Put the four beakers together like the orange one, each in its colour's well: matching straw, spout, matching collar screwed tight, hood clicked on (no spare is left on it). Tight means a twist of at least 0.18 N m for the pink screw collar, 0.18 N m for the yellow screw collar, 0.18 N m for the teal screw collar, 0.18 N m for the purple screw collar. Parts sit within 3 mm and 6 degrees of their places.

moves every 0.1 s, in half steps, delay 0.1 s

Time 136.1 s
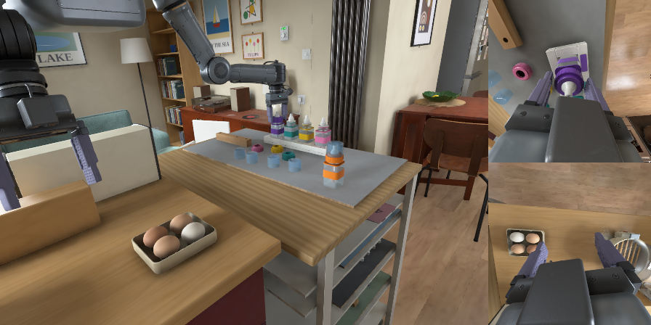C522 R432544333523594475446491416094e368526413 L533583577500600499580500559064e474517522

L500500500500384500500e537480493
L500500500500386502500e520488498
L498500500500386502500e506496501
L500500500500392502482e502500500
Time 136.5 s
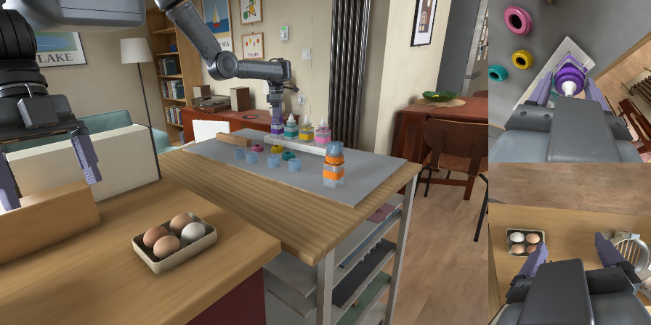C522 R432544333523594475446491416094e368526413 L533583577500600499505501600064e479514521

L500500500500434500500
L500500500500478500500
hold
hold
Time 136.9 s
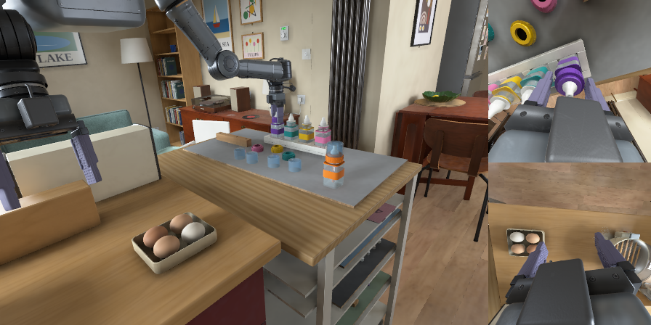C522 R432544333523594475446491416094e368526413 L533583577500600499475501597056e479514521

hold
L500500500500508500500
L500500500500550500500
L502500500500594500500
